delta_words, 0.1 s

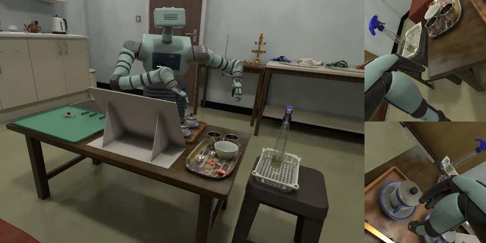R 17 376 1208, 2 100 -3, 91 -3 -40, 32, tips 13 17 105, 18 62 105, 3 62 105. L 345 332 1325, 0 100 0, -10 0 100, 81, tips 13 11 103, 18 -89 104, 3 -89 105. Base. Camera 497, 2 36 93, 100 -6 0

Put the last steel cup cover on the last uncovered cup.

R left 54 down 1 away 4 tipaway 1 tipleft 1t500500500 L right 0 tipaway 0t500499500i500501500m500500500 B500500500
